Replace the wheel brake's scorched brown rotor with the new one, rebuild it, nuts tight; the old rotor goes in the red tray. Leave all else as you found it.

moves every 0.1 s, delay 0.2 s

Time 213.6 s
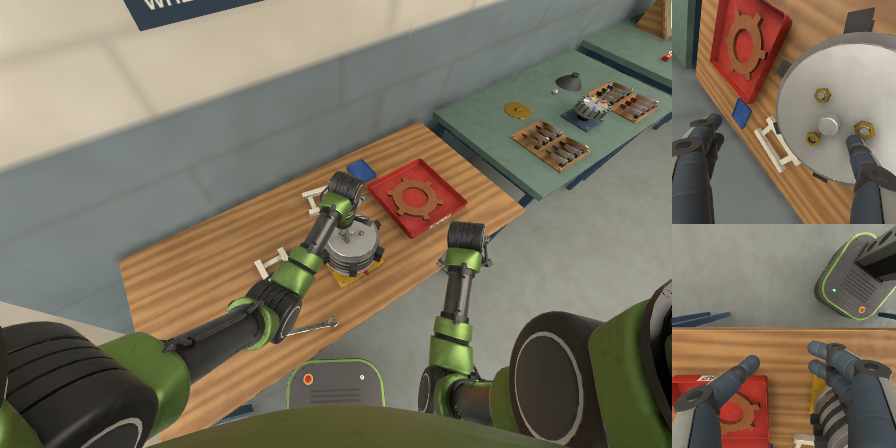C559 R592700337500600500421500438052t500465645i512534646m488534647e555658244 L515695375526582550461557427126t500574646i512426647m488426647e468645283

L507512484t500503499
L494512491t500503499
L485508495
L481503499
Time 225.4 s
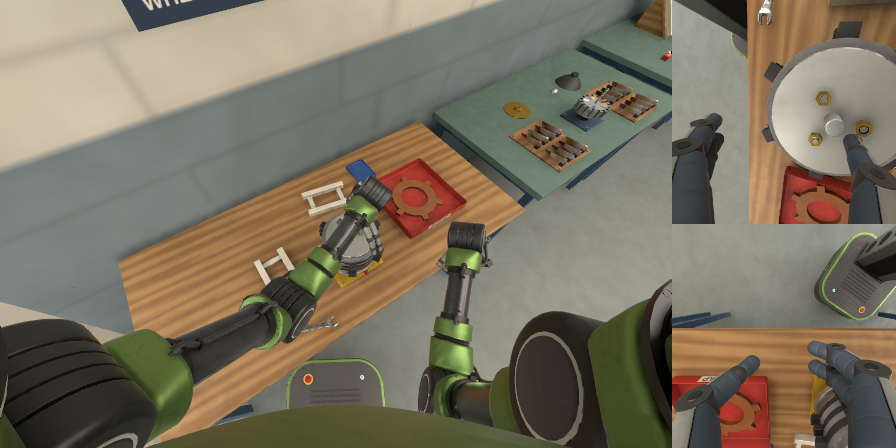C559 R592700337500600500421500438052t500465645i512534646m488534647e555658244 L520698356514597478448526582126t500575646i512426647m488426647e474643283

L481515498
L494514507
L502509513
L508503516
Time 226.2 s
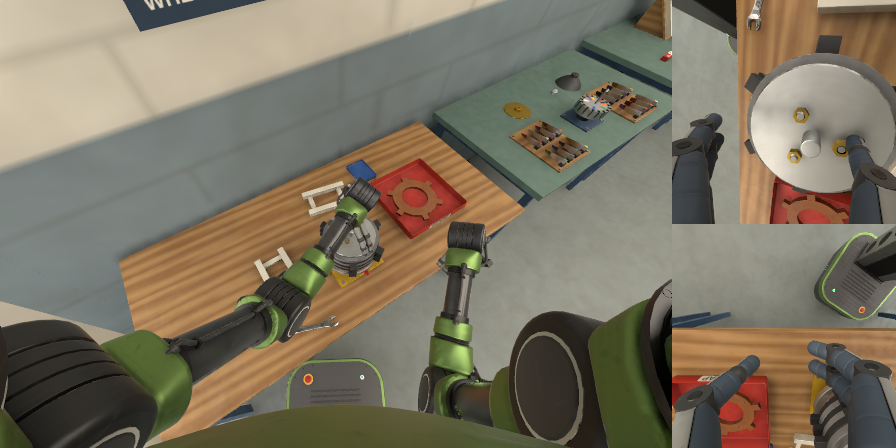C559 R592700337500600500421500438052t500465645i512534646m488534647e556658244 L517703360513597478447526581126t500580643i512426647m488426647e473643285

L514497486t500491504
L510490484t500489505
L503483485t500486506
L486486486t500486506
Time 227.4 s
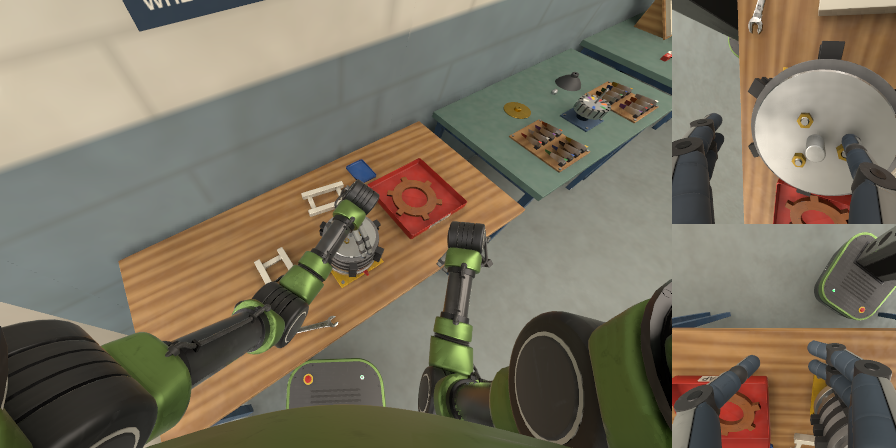C559 R592700337500600500421500438052t500465645i512534646m488534647e555658244 L515703358513596477448526581126t500574646i512426647m488426647e471644283

L520499501
L518499493t500495502
L514497486t500492504
L510490484t500489505
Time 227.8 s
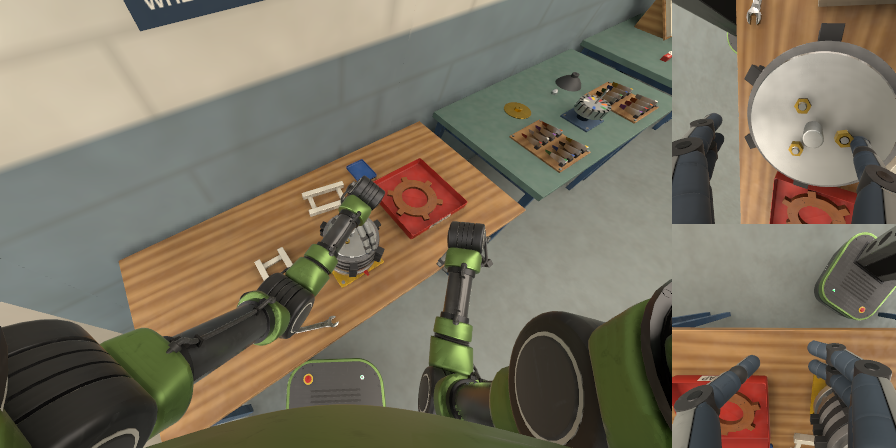C559 R592700337500600500421500438052t500465645i512534646m488534647e555658243 L520703359513597478448526581126t500583641i512426647m488426647e474642285

L504484485t500487506
L486487486t500487506
L471494488
L471505493t500501500
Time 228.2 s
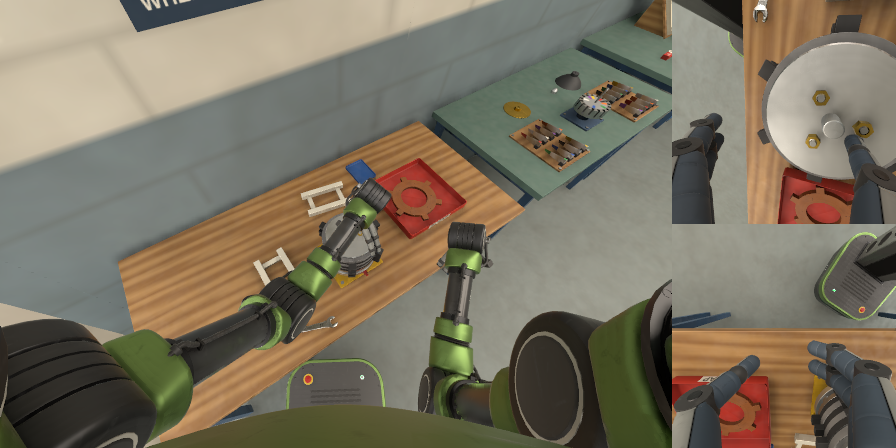C559 R591700337500600500421500438052t500465645i512534646m488534647e554658244 L521699356513597478449526582126t500572646i512426647m488426647e473643283

L482513499t500503499
L495512508t500504498
L503508514
L508502515
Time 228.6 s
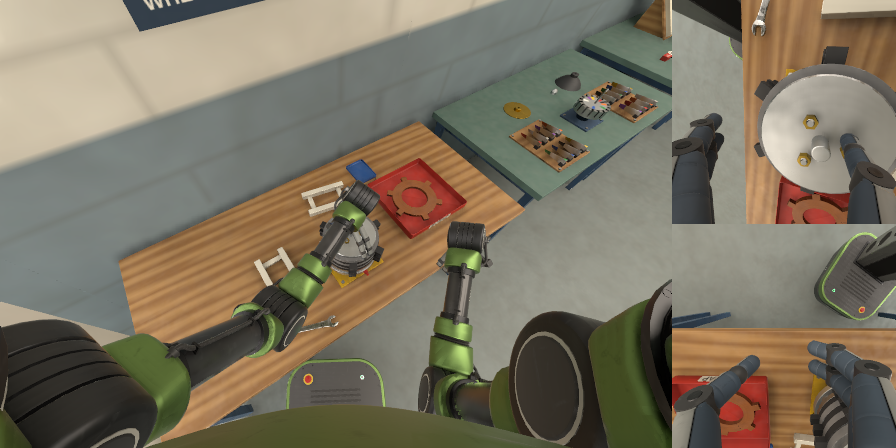C559 R592700337500600500421500438052t500465645i512534646m488534647e555658244 L515702356514596478448526582126t500574646i512426647m488426647e470646281

L512500513t500502499
L517499508
L520499502
L518499492
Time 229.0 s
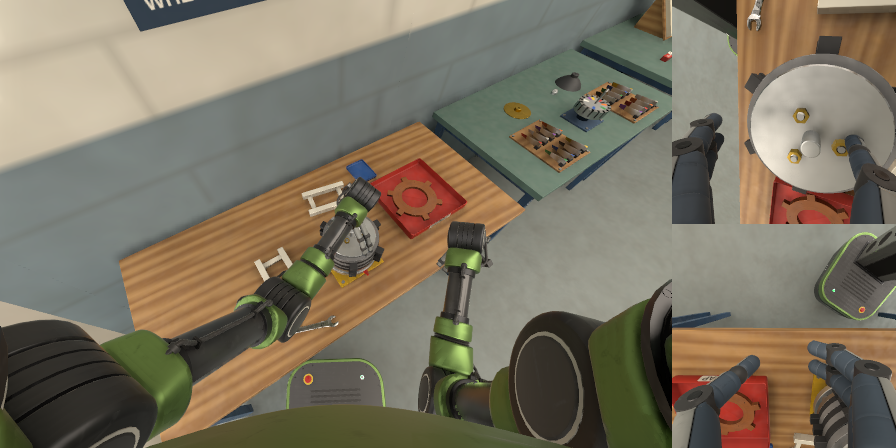C559 R592700338500600500421500438052t500465645i512534646m488534647e556658244 L517703360513597478447526581126t500580643i512426647m488426647e473643285

L514497486t500493504
L510490484t500490505
L506484486t500487506
L502486490t500487506
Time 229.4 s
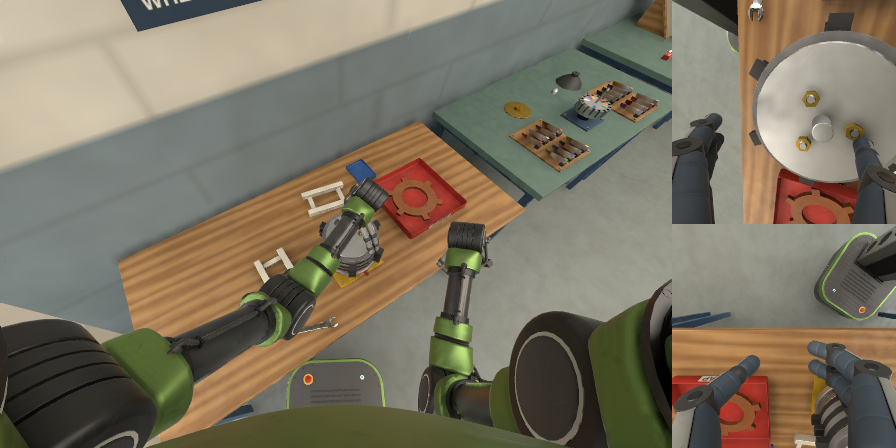C559 R592700337500600500421500438052t500465645i512534646m488534647e554658243 L521702358513597479449525582126t500582642i512426647m488426647e474642283

Lt500495502
L500495499t500502499
hold
Lt500503499
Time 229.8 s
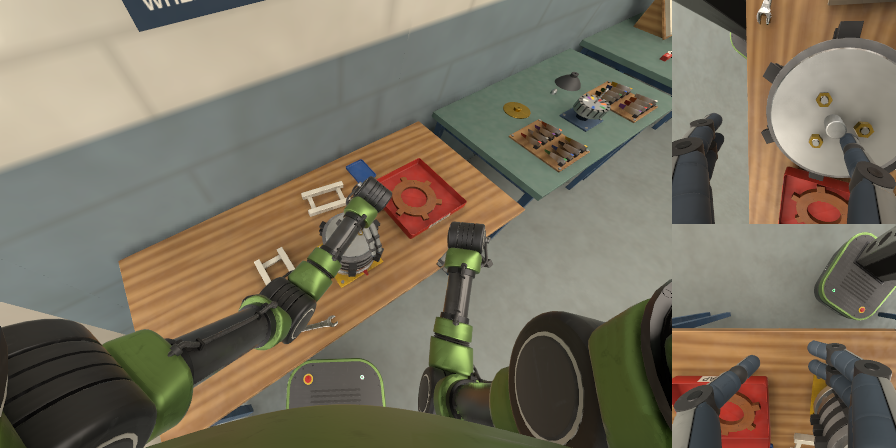C559 R592700337500600500421500438052t500465645i512534646m488534647e555658244 L522698357514597478448526582126t500573646i512426647m488426647e474643284

hold
L490500496
L475501492
L468506492
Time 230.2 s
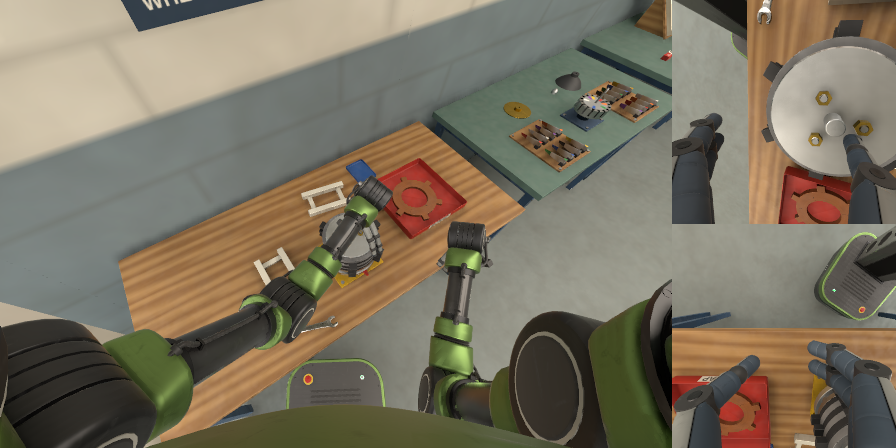C559 R592700337500600500421500438052t500465645i512534646m488534647e555658244 L522698356514597478448526582126t500576646i512426647m488426647e474643283

L475512496
L488514503
L499510511
L506505515
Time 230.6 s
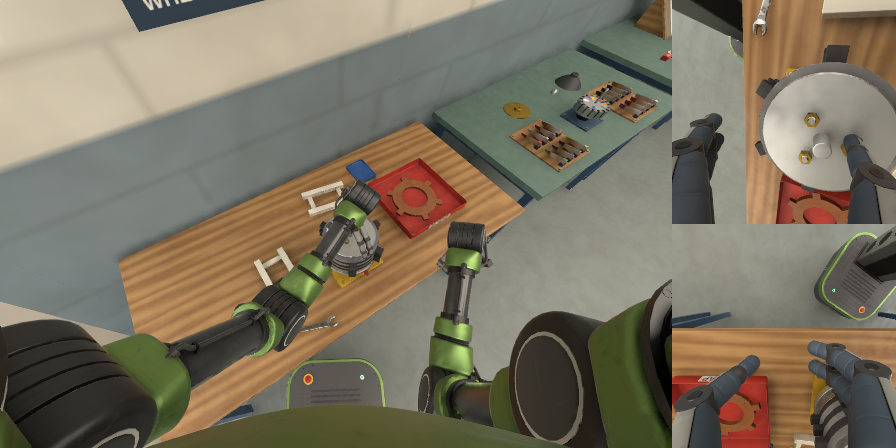C559 R592700337500600500421500438052t500465645i512534646m488534647e555658244 L515701355514596478448526582126t500576646i512426647m488426647e470646280

L510501515
L514499511
L519499505t500498500
L518499496
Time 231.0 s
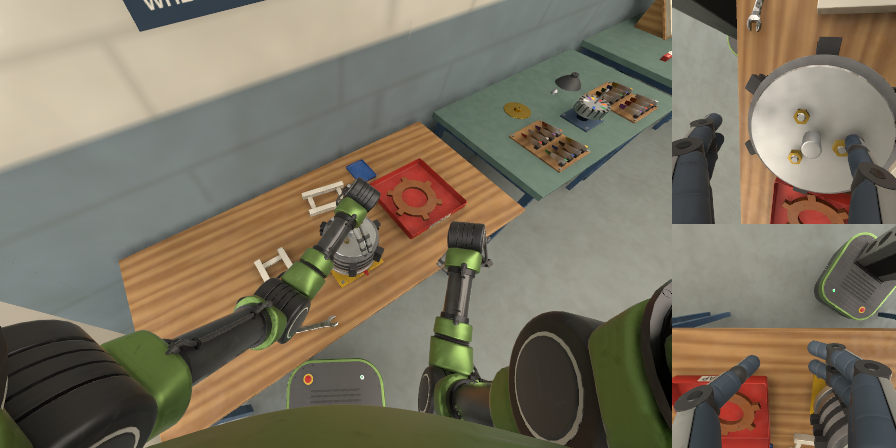C559 R592700337500600500421500438052t500465645i512534646m488534647e555658244 L516703360513597478447526581126t500579644i512426647m488426647e473643285

L515499488t500493503
L511494484t500490504
L508487485t500488505
L495485486t500487506
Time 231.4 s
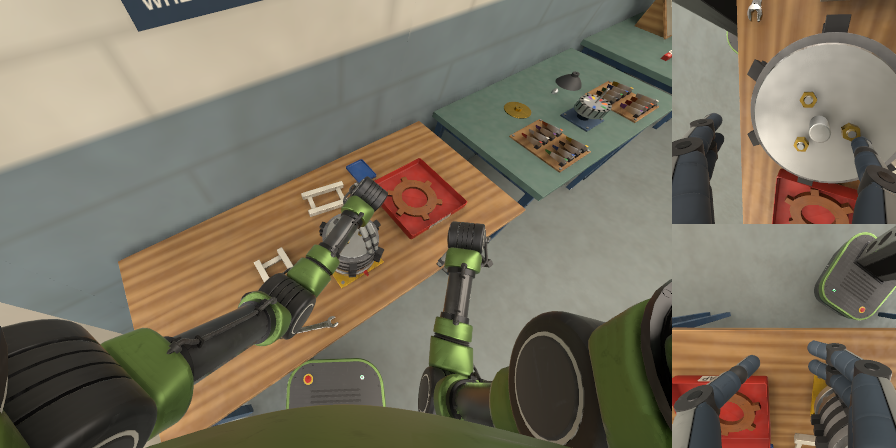C559 R592700337500600500421500438052t500465645i512534646m488534647e555658243 L521702358513597479449525582126t500580643i512426647m488426647e474642284

L477490488
L470499491t500501500
L476510496t500503499
L489513503
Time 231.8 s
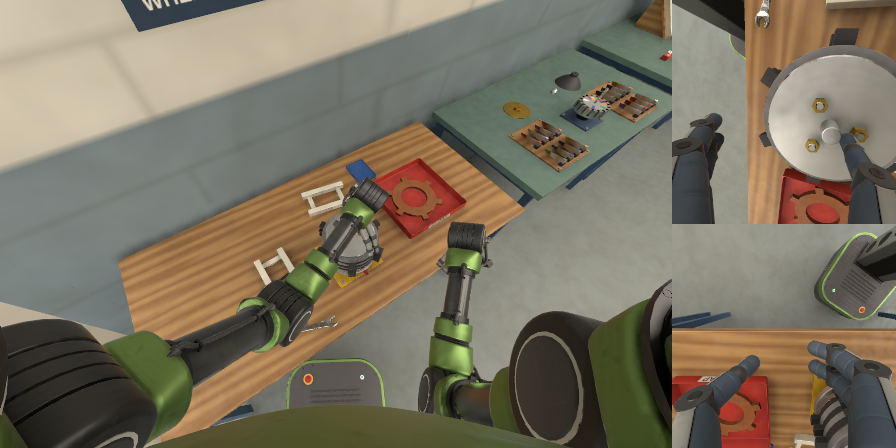C559 R591700337500600500421500438052t500465645i512534646m488534647e555658244 L517699356514597478448526582126t500571647i512426647m488426647e471645281

L499510511
L505505515
L510501514
L515499511t500502499
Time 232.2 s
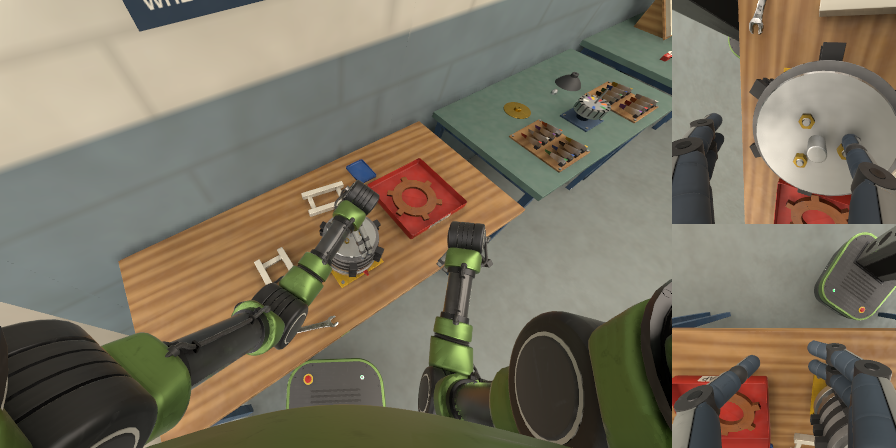C559 R592700337500600500421500438052t500465645i512534646m488534647e555658244 L515703358513597477448526581126t500574646i512426647m488426647e471645283

L519499505
L519499497
L516500488t500494503
L512495484t500492504
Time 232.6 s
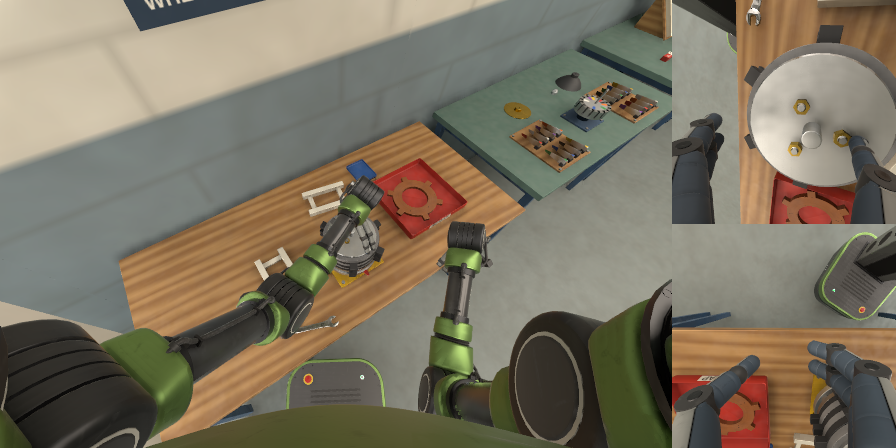C559 R592700337500600500421500438052t500465645i512534646m488534647e555658243 L520703360513597478448526581126t500582642i512426647m488426647e474642285

L508487485t500489505
L495485487t500488505
L477490488
L469499491t500501500
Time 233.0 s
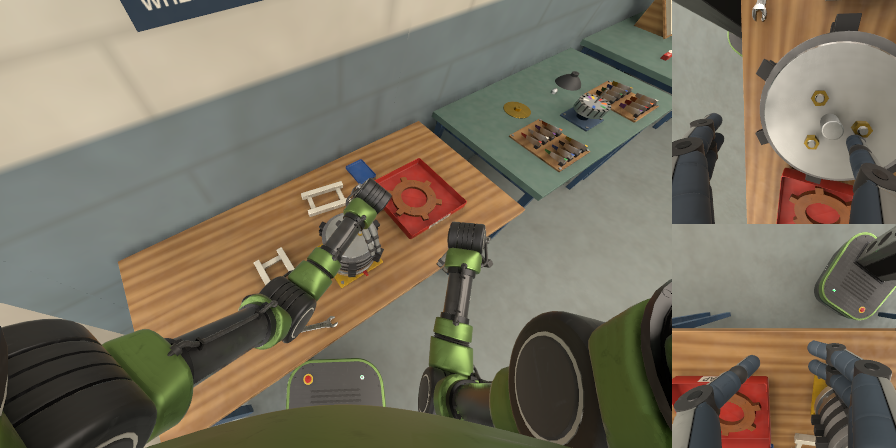C559 R591700337500600500421500438052t500465645i512534646m488534647e554658244 L522700357513597478449525582126t500573646i512426647m488426647e474643283

L476510496t500503499
L489513503
L499510511
L505504515
